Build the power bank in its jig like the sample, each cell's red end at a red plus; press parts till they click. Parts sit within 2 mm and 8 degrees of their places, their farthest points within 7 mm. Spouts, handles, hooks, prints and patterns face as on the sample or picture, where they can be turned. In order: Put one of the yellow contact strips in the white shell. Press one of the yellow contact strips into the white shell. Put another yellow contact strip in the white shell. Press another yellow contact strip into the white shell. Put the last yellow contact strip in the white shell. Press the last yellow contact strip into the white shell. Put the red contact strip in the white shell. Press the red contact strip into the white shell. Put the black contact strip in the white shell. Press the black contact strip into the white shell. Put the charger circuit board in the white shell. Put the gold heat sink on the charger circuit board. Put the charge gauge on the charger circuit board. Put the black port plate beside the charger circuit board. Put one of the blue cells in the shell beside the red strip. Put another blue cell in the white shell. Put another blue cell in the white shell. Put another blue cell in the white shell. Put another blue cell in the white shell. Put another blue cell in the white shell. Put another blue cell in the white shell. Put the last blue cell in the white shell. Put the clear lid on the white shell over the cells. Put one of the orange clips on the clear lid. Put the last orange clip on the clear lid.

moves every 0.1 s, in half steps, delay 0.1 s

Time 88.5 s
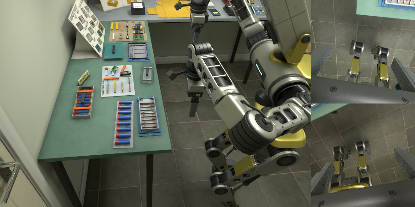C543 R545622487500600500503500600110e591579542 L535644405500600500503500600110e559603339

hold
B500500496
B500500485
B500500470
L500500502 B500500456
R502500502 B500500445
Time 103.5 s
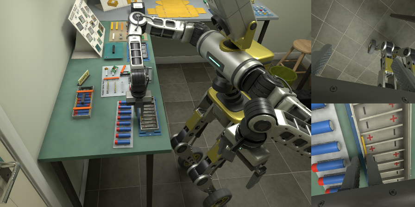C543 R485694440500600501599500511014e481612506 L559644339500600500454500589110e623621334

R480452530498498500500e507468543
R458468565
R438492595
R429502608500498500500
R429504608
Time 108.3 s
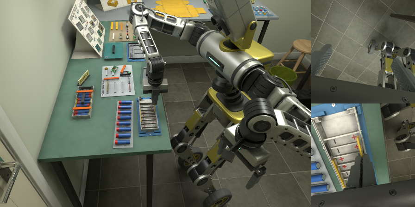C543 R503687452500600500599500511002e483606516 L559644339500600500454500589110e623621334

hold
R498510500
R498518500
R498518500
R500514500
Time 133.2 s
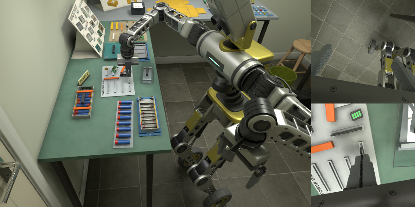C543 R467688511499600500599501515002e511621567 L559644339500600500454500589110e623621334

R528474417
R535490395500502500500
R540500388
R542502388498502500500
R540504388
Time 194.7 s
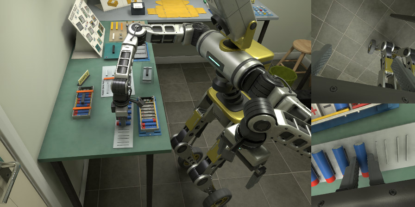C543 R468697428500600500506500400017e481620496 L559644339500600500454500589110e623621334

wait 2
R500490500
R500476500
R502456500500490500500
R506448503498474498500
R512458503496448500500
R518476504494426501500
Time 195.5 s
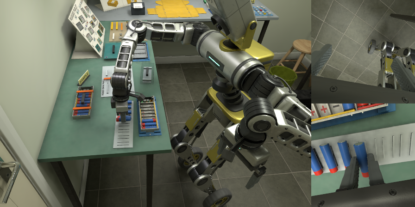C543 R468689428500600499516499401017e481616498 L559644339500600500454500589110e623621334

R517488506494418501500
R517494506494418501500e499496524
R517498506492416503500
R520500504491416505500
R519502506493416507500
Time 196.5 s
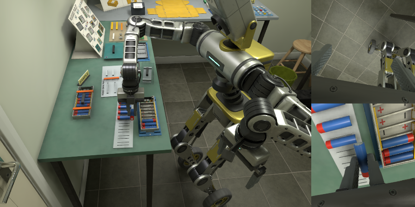C543 R478686432501599487599501514017e480617510 L559644339500600500454500589110e623621334

R521502507492418513500
R523502507492418513500
R527504509492418515500
R529504511492418515500
R533506512492418517500e502502520
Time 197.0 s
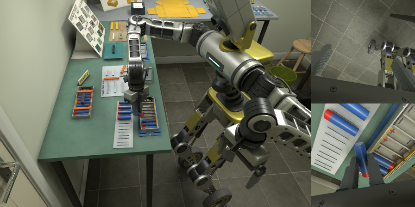C543 R485686434502598480559515579017e480619515 L559644339500600500454500589110e623621334

R537510512490420517500e504500521
R543514515492430515500
R540514517495446511500
R525506511497470508500
hold
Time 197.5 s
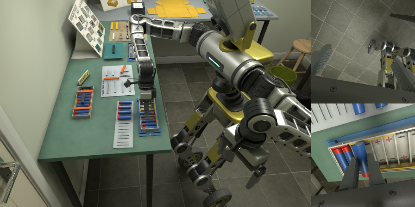C543 R495689437503597474494526596017e481620521 L559644339500600500454500589110e623622334

hold
hold
R498504500
R498510498
R500518498
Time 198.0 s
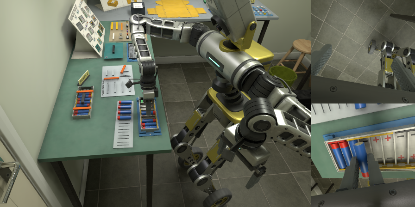C543 R496690438503597474490526596017e481620521 L559644339500600500454500589110e623621334

R500522500
R500522500
R500520500
hold
R500502500
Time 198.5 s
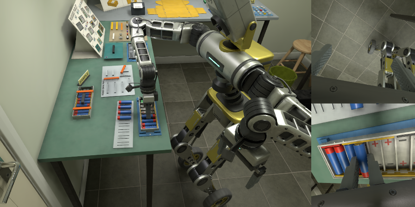C543 R496696438503597474490526596017e481623520 L559644339500600500454500589110e623621334

hold
hold
R500500500500500500510
R500500500500500500505
hold
hold
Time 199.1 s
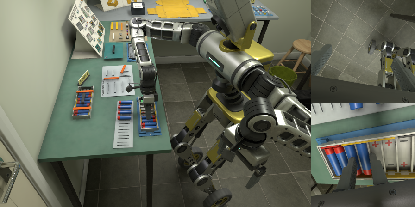C543 R496696438503597474490526596022e481623520 L559644339500600500454500589110e623621334

hold
hold
R500490500
R500478500
R496462500
R484454500504500500504
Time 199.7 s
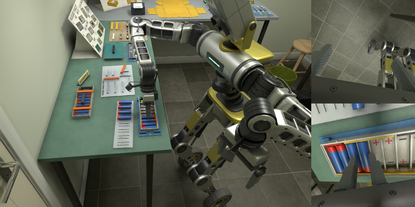C543 R496692438503597474490526596022e481622520 L559644339500600500454500589110e623621334

R448470500514502502500
R414492498524504501500e495482459
R400506496528506501500e494486449
R402510496526504503500
R426508499520504502500
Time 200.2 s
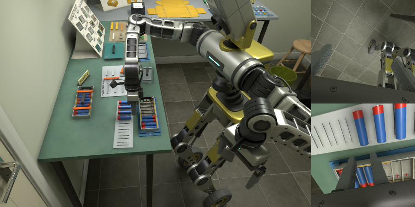C543 R477688437501600492493508599026e480617514 L559644339500600500454500589110e623621334

R452504500514502502500
R476502501
hold
hold
hold
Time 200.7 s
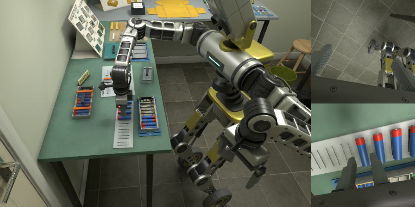C543 R468689437501600500494500600026e480618506 L559644339500600500454500589110e623621334

R500516500
R498532500
R498532500
R500524498
R500520498
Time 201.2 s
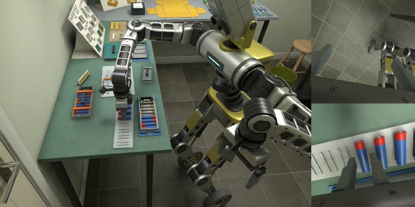C543 R467694437500600500494500600026e480620506 L559644339500600500454500589110e623621334

R500518500
R500510500
R500504500
hold
R500500500500500500474
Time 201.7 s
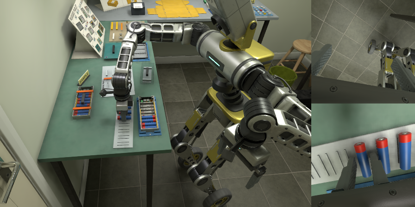C543 R467697437500600500494500600026e480622505 L559644339500600500454500589110e623621334

hold
hold
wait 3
R500488500
R500476502
R502458502
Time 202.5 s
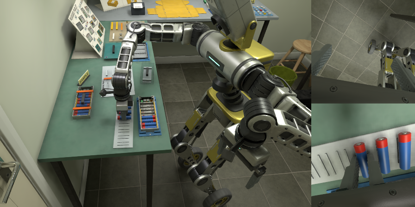C543 R467696437500600500494500600017e480621506 L559644339500600500454500589110e623621334

R512448501496500500500
R545458507484498498500
R579476515470496496500e507490577
R596494522468494496500
R600510524474494497500
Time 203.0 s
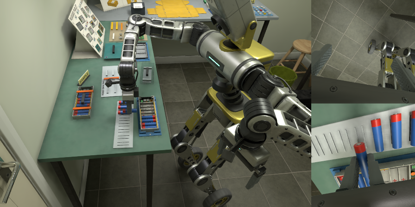C543 R477686439501599488492512599017e481617516 L559644339500600500454500589110e623621334

R582518518484498498500
R555516513492500499500
R527510507
hold
hold
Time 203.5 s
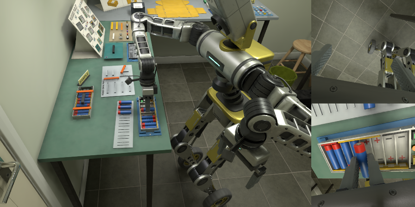C543 R495689443502597474490526596017e483620527 L559644339500600500454500589110e623621334

R500500500
R500502500
R500504500500498500500
R500510500
R500516502500498500500
R500522502
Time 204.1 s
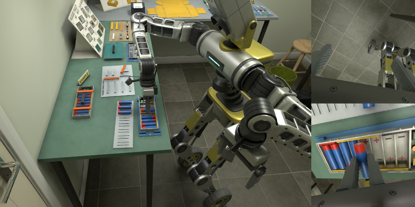C543 R495691443503597475489526596017e483621527 L559644339500600500454500589110e623621334

R500522500
R500520498
hold
hold
hold
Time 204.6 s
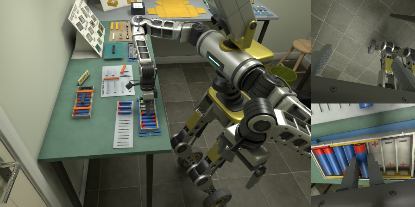C543 R495696443503597475489526596017e482623526 L559644339500600500454500589110e623621334

hold
R500500500500500500510
R500500500500500500505
hold
hold
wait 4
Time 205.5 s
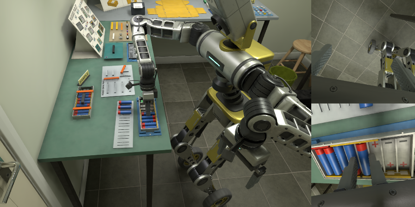C543 R495696443503597475489526596022e482623526 L559644339500600500454500589110e623621334

R500492500
R498480502
R494462501
R484452500504502500504e502468500
R449470504514504500500e498470486
R412492508524504501500
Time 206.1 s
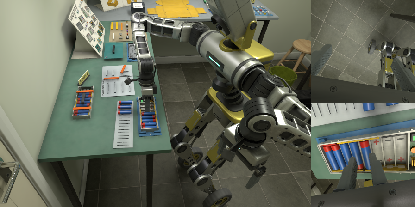C543 R493688444502597475489525596026e483619527 L559644339500600500454500589110e623621334

R398506510526504503500
R404510511526504503500
R427506507520504502500
R451504504514502502500
R475502503
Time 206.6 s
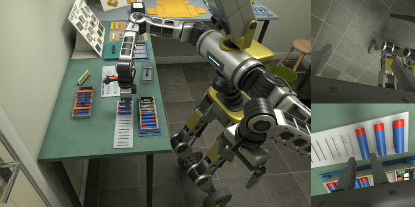C543 R470688446501600497493503600026e481617517 L559644339500600500454500589110e623621334

hold
R500500500500502502500
hold
hold
R500516498
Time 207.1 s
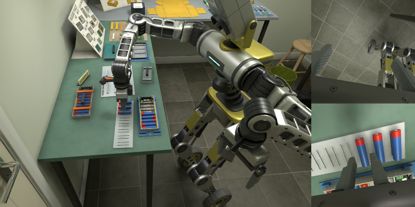C543 R467689446500600500494500600026e480617515 L559644339500600500454500589110e623621334

R500532498
R500532500
R500524500
R500522500
R500518500
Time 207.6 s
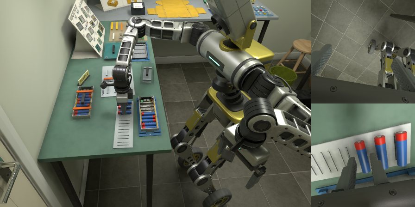C543 R467695446500600500494500600026e480620514 L559644339500600500454500589110e623621334

R500510500
R500504500
hold
R500500500500500500474
hold
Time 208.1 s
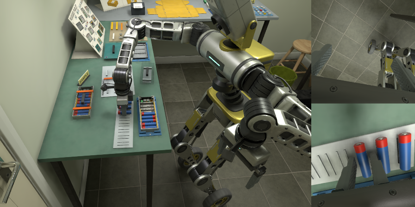C543 R467697446500600500494500600026e480621514 L559644339500600500454500589110e623621334

hold
hold
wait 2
R500488500
R500476500
R502460500
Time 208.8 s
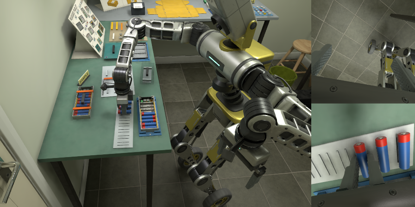C543 R467696446500600500494500600017e480621514 L559644339500600500454500589110e623621334

R512450501496498500500
R544456503482496498500e509478545
R580474507470496496500
R597496512468496496500
R600510510474496497500
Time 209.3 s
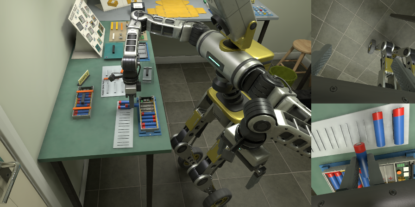C543 R482686448501598482491518598017e483617528 L559644339500600500454500589110e623621334

R579518509484496498500
R556518507492498497500
R528510503
hold
hold
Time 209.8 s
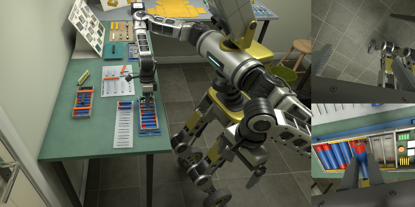C543 R495690449503597474490526596017e485620533 L559644339500600500454500589110e623621334

hold
R500504500
R500510500
R500518500
R500522500
R500522500
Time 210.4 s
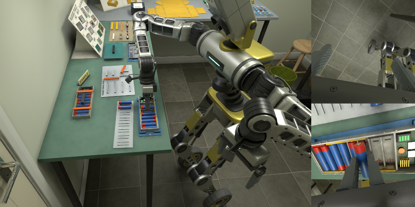C543 R495692449503597474490526596017e485622533 L559644339500600500454500589110e623621334

R500518500
R500510500
hold
hold
R500500500500500500510
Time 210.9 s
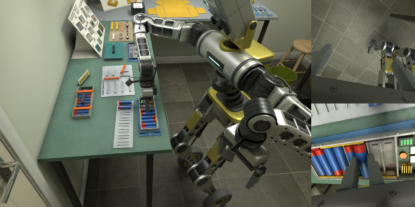C543 R495696449503597474490526596017e484623532 L559644339500600500454500589110e623621334

R500500500500500500505
hold
hold
hold
hold
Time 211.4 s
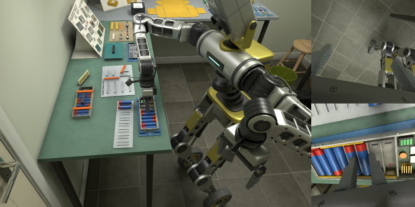C543 R495696449503597474490526596022e484623532 L559644339500600500454500589110e623621334

hold
hold
R500490500e500488498
R498478500
R494462501502500500500
R483454504504500500504
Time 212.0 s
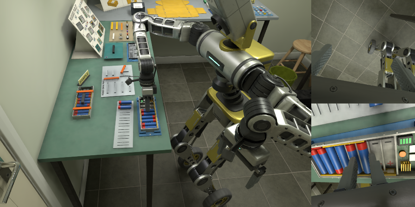C543 R494693449503597474490526596022e484621532 L559644339500600500454500589110e623621334

R448470512514502502500
R413492518524504503500
R399506520528504501500
R403508521526504503500
R425506517520504502500
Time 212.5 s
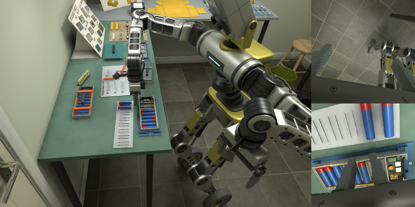C543 R478688452502599489492511599026e483617529 L559644339500600500454500589110e623621334

R450504510512502501500
R475504505506502503500
hold
hold
hold
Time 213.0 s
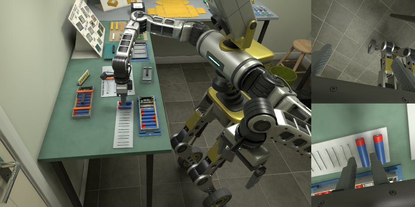C543 R466689455500600500494500600026e482617524 L559644339500600500454500589110e623621334

R500516500e499500494
R500530500
R500532500500498498500
R500526500
R500520500500500500500
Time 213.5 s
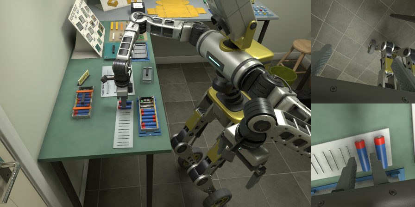C543 R466694455500600500494500600026e482619523 L559644339500600500454500589110e623621334

R500518500
hold
hold
hold
R500500500500500500474
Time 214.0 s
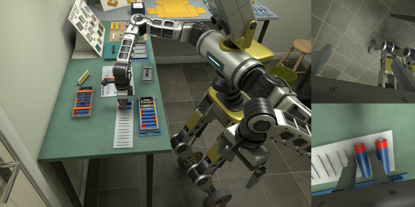C543 R466697455500600500494500600026e481620522 L559644339500600500454500589110e623621334

hold
hold
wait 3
R500490500
R502476500500502500500
R502458498500512500500
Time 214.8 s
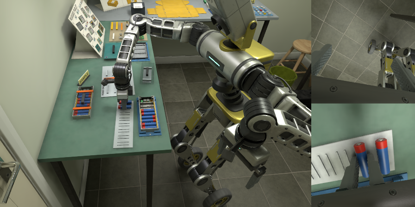C543 R466696455500600500494500600017e482619523 L559644339500600500454500589110e623621334

R504448498498524500500
R510458499496548500500
R516476500494572497500
R518488500495580495500e505490513
R518492500495582495500e505492513
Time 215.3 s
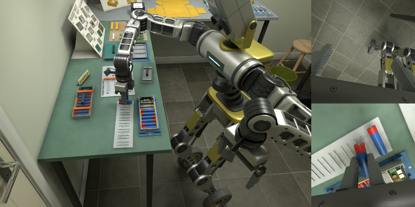C543 R468686455501600497529503596017e483616526 L559644339500600500454500589110e623621334

R518496500495582495500e505494513
R518500498493582493500
R518500498493582491500
R518500498495582491500
R518500500495582489500
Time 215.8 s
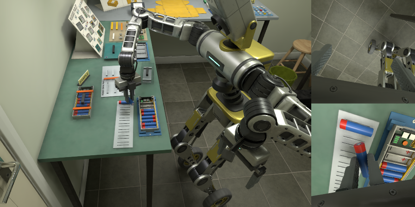C543 R473685455502600490588503547017e484615530 L559644339500600500454500589110e623621334

R518502500495582489500e505498513
R518502500495582489500e505498513
R520500498495582487500e505498513
R522502499494582485500e506500517
R522502499494582485500e506500517
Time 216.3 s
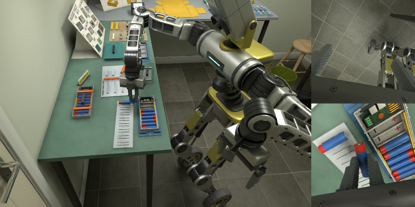C543 R479686454502599484596494472017e485615533 L559644339500600500454500589110e623621334

R526504501496582483500e505502511
R528504499496582481500
R532506500496580481500
R538510501496578481500
R544514501496566483500
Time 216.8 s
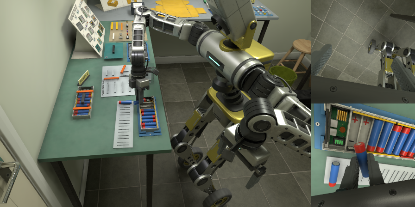C543 R486687454503597478547479414017e487616537 L559644339500600500454500589110e623621334

R544514501497548488500
R526508501499526492500
R508502501
hold
hold
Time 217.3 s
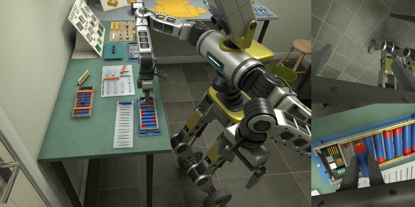C543 R494689455503597474510474404017e487618538 L559644339500600500454500589110e623621334

R500504500
R500510500
R502518500e498504498
R502522500e497500492
R500522500e497504494
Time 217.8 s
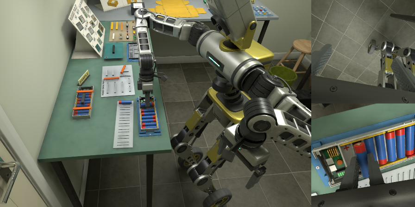C543 R495692455503597475510474404017e487619538 L559644339500600500454500589110e623621334

R498518500
R500512500
hold
hold
hold
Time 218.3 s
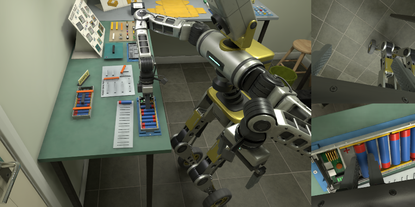C543 R494696455503597474510474404017e486620537 L559644339500600500454500589110e623621334

R500500500500500502510
R500500500500500502505
hold
hold
hold
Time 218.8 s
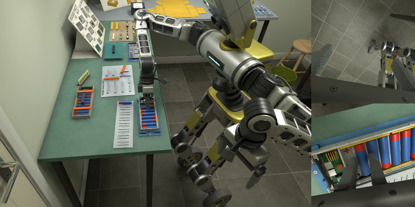C543 R494696455502597474511474404022e486620537 L559644339500600500454500589110e623621334

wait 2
R500490500
R498478500
R494462501
R483454506504502498504
R448470518514504500500
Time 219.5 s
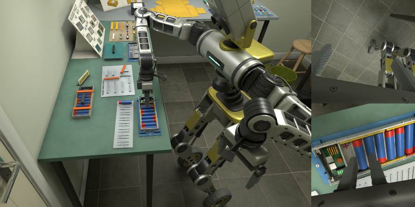C543 R493689455502597475510475404022e487618538 L559644339500600500454500589110e623621334

R412492528524504501500
R399506532528504503500
R403508533526504503500
R424508525520502502500
R452506516514502502500
